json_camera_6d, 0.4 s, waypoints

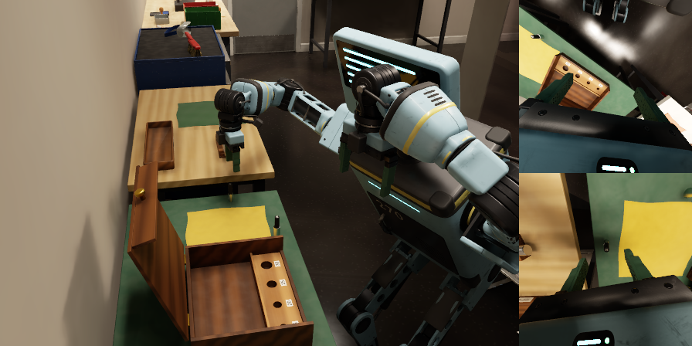R -85 -33 1485, 1 86 51, 35 47 -81, 66. L 223 11 993, 0 86 51, 56 42 -71, 110. Base. Camera 871, 0 -86 -51
{"right": {"position": [-0.085, -0.033, 1.485], "rotation": [0.936, -0.191, 0.297, 0.353, 0.472, -0.808], "gripper": 0.066}, "left": {"position": [0.223, 0.011, 0.993], "rotation": [0.827, -0.288, 0.483, 0.562, 0.420, -0.712], "gripper": 0.110}, "base": [0.000, 0.000, 0.000]}

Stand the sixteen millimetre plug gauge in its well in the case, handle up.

{"right": {"position": [-0.097, 0.004, 1.496], "rotation": [0.967, -0.134, 0.217, 0.255, 0.490, -0.833], "gripper": 0.034}, "left": {"position": [0.223, 0.011, 0.993], "rotation": [0.827, -0.288, 0.483, 0.562, 0.420, -0.712], "gripper": 0.110}, "base": [0.000, 0.000, 0.000]}
